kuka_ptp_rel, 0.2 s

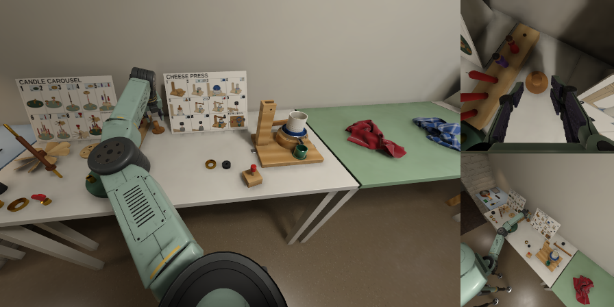R joints -43 97 80 44 107 77 -32, 967 306 100, 43 25 -87, 50 -87 0, 50. Torso joints 587. Base. Head -6 43. Camera 238 -8 501, 72 -7 -69, -10 -99 0

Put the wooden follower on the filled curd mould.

PTP_REL {A1 1.66, A2 -1.00, A3 0.45, A4 -3.46, A5 0.27, A6 -1.69, A7 1.62}
